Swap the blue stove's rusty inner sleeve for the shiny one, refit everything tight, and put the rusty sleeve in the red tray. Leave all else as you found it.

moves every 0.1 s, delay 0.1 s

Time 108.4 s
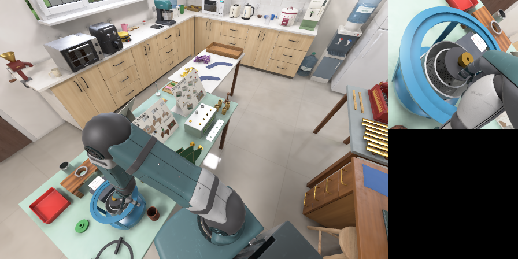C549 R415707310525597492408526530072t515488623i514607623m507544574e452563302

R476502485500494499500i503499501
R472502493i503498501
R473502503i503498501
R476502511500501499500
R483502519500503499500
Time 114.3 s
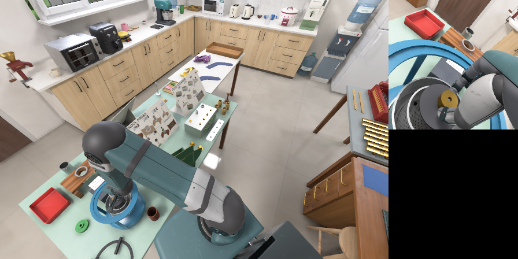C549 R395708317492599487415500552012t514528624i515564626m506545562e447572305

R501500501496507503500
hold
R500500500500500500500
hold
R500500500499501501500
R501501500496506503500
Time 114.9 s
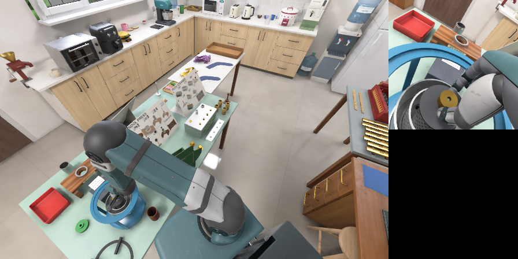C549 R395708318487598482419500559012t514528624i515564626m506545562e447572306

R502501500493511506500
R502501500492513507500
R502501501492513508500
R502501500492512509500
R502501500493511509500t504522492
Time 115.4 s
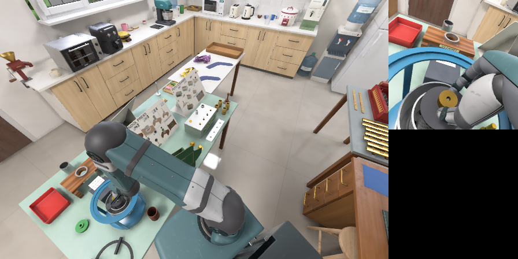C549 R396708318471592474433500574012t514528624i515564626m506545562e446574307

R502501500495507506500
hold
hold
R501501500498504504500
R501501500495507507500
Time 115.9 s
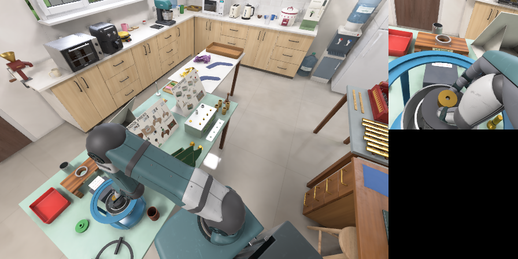C549 R396708318462588472440500580012t515528624i515564626m506545562e445577308

R502501500494508509500
R502502500494508510500
R502502499494508510500
R502502499494508510500
R502502500494507511500
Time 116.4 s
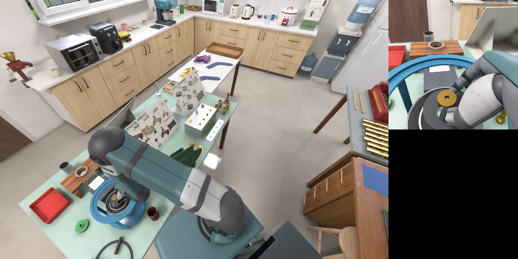C549 R396709318443577470453500588011t515528624i515564626m506545562e443583309

R501502500495506511500
R501501500497504507500
hold
hold
Rt503516496i503482494
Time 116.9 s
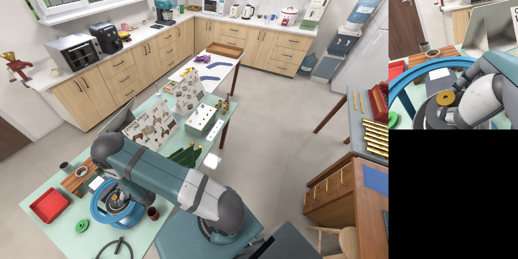C549 R396709318432567470459500591011t515528624i515564626m506545562e441588310

Rt501506499i501494499
Rt500499500i500501500
Rt500497500i500503500
Rt500495500i500505500
Rt500488500i500513499m500499505
Rt500491500i500511499m500499506
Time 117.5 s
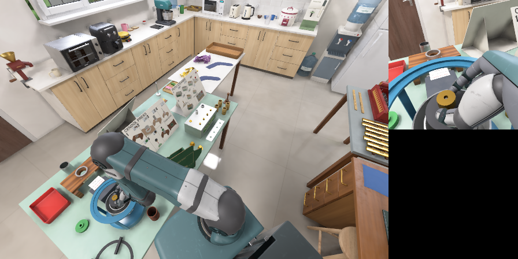C549 R396709318432567470459500591018t515523624i515569626m506545562e441588310

Rt500495500m500500506
Ri500501500m500500506
Rm500500506
R500500500501499499500
R499499499505496496500
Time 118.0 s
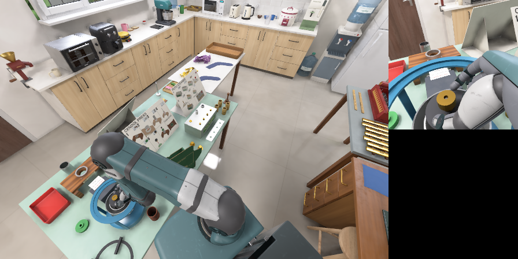C549 R396709318432567470459500591029t515516624i515577625m506544573e442588310

R498498499509493493500m500500501
R498498499511491492500
R499499499511490492500
R498499500511490492500
R498498500511490492500
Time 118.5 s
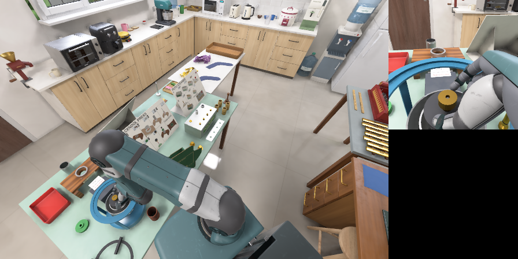C549 R396709317446580474446490583029t515516624i515577625m506544574e443583309

R499498499511489492500
R499499498511489492500
R498499499511489492500
R498499499510489492500
R498499499510489492500
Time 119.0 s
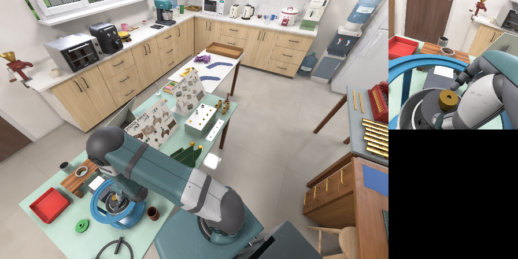C549 R396708318463591483428484568029t516517624i515577625m506544574e445578307

R499500499510488492500
R499500499510488492500
R498500499510488493500
R498499499510488493500t498499501
R499499499510488493500t498499501
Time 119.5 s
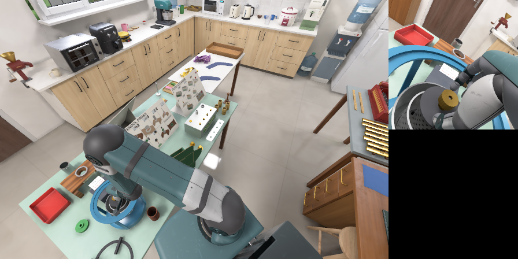C549 R395708317479598495413484547029t516517624i515577625m506544574e446574305

R499499498510488493500
R498500498509487493500t501500500
R498500498509487493500
R499499498509487493500
R499499499509487494500
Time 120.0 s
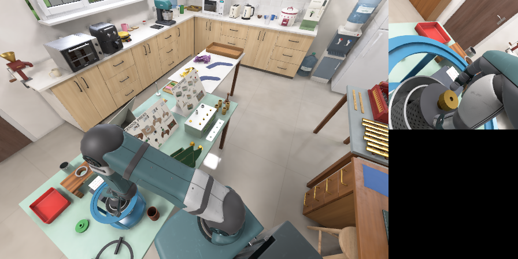C549 R395708317492599510403490523029t515516625i515577625m506544574e446572303

R499500499509487494500
R499500498508487493500
R499499498508488494500
R500500499505492497500
hold
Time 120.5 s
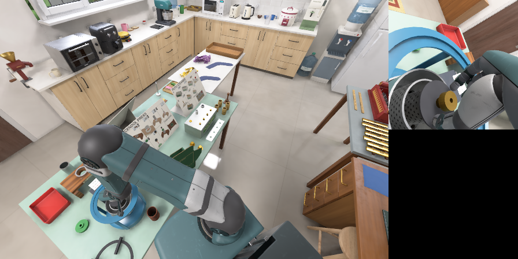C549 R395708317499597524400499499029t515516625i515577625m506544574e447571302

R500500500
hold
Rt500506499i500495500
hold
Rt500505500i500495500
Rt500503500i500495500
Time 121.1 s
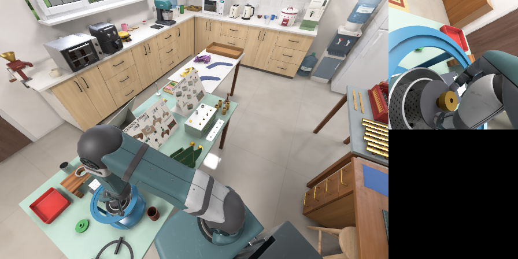C549 R395708317499597525400500498023t516521624i515573625m506544574e446571302

Rt500503500
Rt500504500i500496500
Ri500496500
Rt500504500i500496500
Rt500504500i500495500
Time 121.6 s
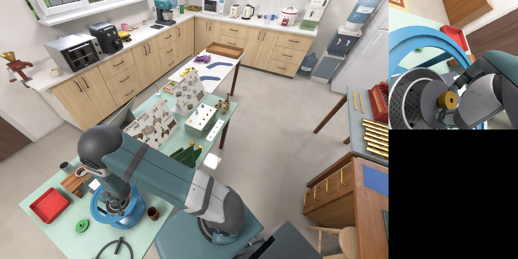C549 R395708317499597525400500498016t516525624i515568625m506544574e446571302

Rt499499500i500495500
Rt499504499i500496499
Rt501513497i502488497m500500498
Rt502522493i503481493m500500497
Rt502524492i503479492m500500497
Rt502524492i503478491m500500497
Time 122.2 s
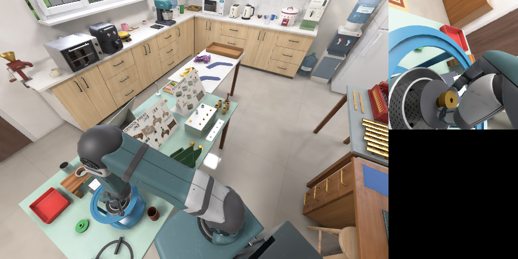C549 R395708317499597525400500498011t515528624i515564625m506544571e446571302

Ri504478492m500500497
Rm500500497
Rm500500497
hold
R500500500499501500500t502520494i502482494m500500497
R500500501496506500500t502514496i501487496m500500497
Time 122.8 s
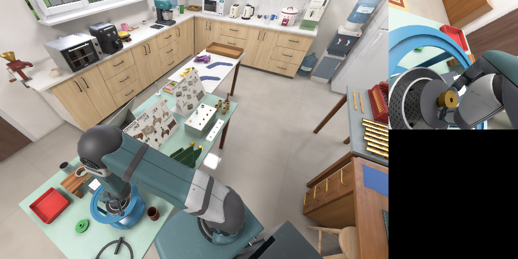C549 R395708317499597525400500498012t515528624i516564625m506544567e446571302

R500499501492511500500t502516496i501486496m500500497
R500499502490513501500m500501498
R500500502490514501500i503485495m500501498
R500500502490514502500t503517495i503484495
R500500502490514502500
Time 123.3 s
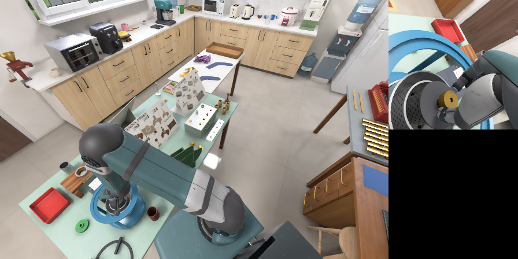C549 R395708317502600509402500519012t514527624i515564625m506545563e447571303

R501500502490514503500
R501500502491514503500t504520494i502482494
R501500502491514504500i502481493
R501500502492513504500
R501500501495508503500t504521494
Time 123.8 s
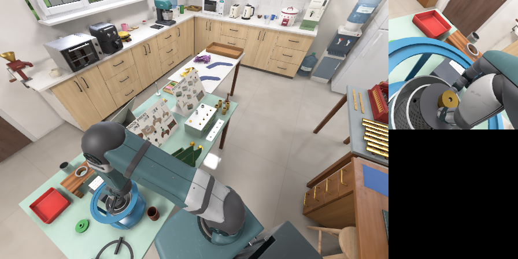C549 R395708317496600492410500544012t515528624i515564625m506545562e447571305

R501500501498503501500
hold
R500500500
hold
R501500500498504502500
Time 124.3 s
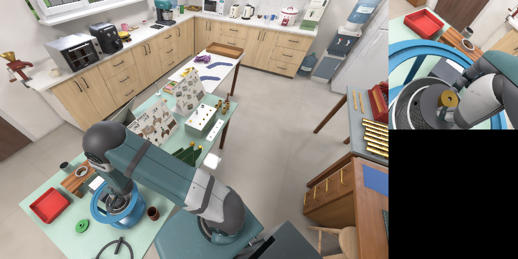C549 R395708317494599489413500549012t516528624i515564625m506545562e447571305

R501500501495508503500
R501500501494509503500
R501500501494509504500
hold
R500500500499502501500
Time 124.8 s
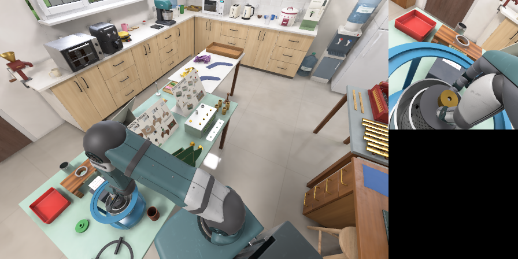C549 R395708318486597482420500560012t516528624i515564625m506545562e447572306

R500500500
hold
hold
R501500500497504502500
R501500501495509505500
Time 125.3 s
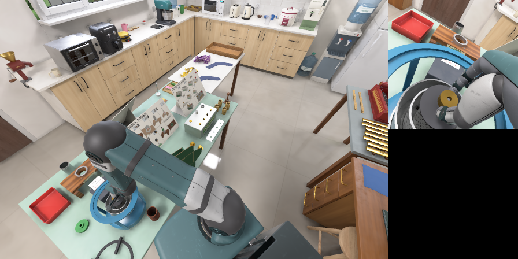C549 R395708318484597481422500562012t516528624i515564625m506545562e447572306

R501501501494510506500
R502501500494510506500
R502501500493510506500t503522493i503480493
R502501501493510507500t504523492i504478492
R502501501494510507500
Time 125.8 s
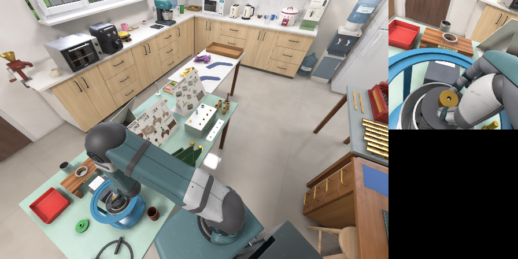C549 R396708317469591473435500576011t514528624i515564625m506545562e446575307

R502501501495508507500
R501501501497505505500
hold
hold
R501501501497504504500
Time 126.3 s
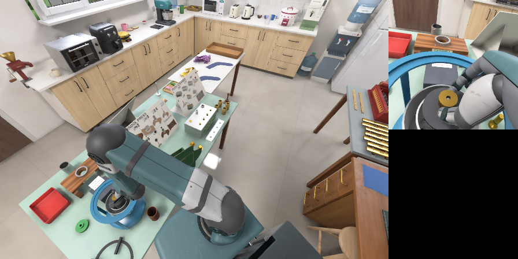C549 R396708318461587472441499581011t513529624i516564625m506545562e445577308

R502501501494508508500t507522493
R502502501493510511500
R502502501494509511500
R502501501496505506500
R501501501499502502500
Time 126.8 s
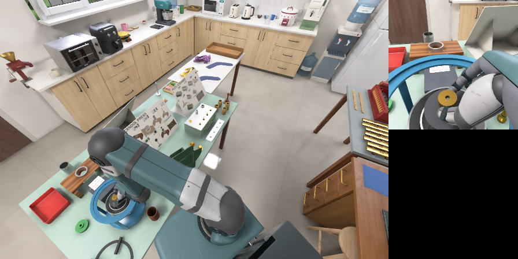C549 R396709317444577470452500588011t514529624i516564625m506545562e443582309

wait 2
Rt505517495i502483495
Rt502506499i501494499
Rt500499500i500501500
Rt500497500i500503500
Rt500495500i500504500
R500500500t501488500i500512500m500499505
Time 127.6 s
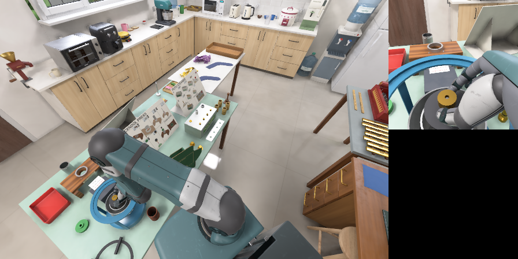C549 R396709318444577470453500588016t514525624i516568626m506545562e443582309

Ri499510500m500499506
Rt501494500i499506499m500500507
Rm500500506
Rm500500505
R500500500501499500500m500499504
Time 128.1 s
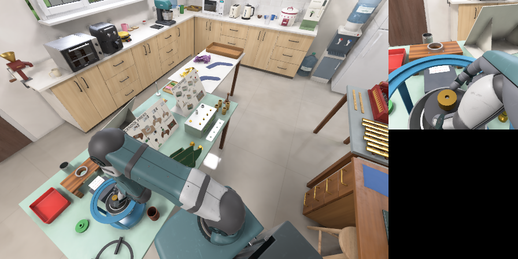C549 R396709318444577470453500588029t515516624i515577625m506544572e443582309

R499499500505496497500
R498499500508492494500m500500501
R498498499510490493500
R499498499511489493500
R499499499511488492500
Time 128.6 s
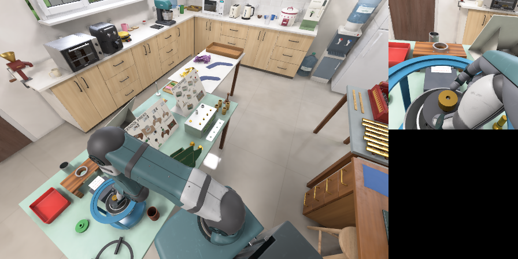C549 R396708318455586475440492580029t515516624i515577625m506544574e444579308

R498499499511488492500
R498499499511488493500
R499499499510488493500
R499499499510489493500
R498499499510488494500
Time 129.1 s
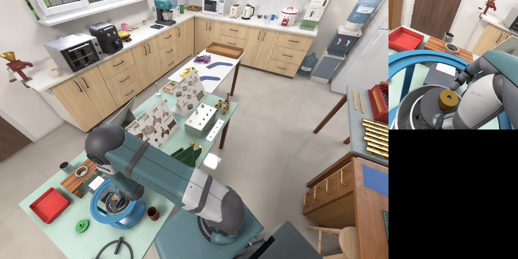C549 R396708318472595485423487562029t516516624i515577625m506544574e446576307

R498499498510488494500
R499499498510488493500
R499499499510488493500
R499499499510488494500
R499500498509487494500
